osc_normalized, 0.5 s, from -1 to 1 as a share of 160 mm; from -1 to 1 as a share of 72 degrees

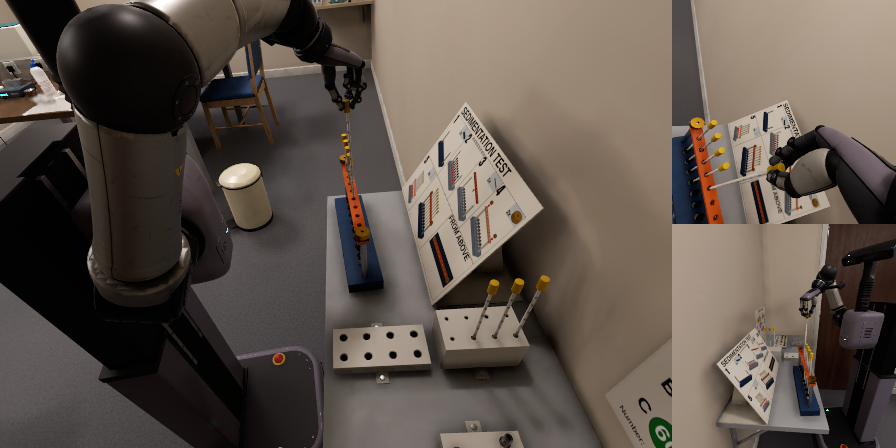R 388 134 1185, 4 -2 -100, 92 39 3, 4, tips 12 30 104, 20 45 105, 5 47 105, -9 36 47. Base. Camera 310 -466 1437, 4 74 -67, 99 -14 -9

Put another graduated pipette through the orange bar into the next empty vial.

[-0.003, 0.003, -0.058, 0.000, 0.000, 0.000, 1.00, 0.000, 0.000, 0.000, 0.000, 0.000, 0.000, 0.000, 0.000, 0.000, 0.000, 0.000, 0.000, 0.000, 0.000, 0.000]
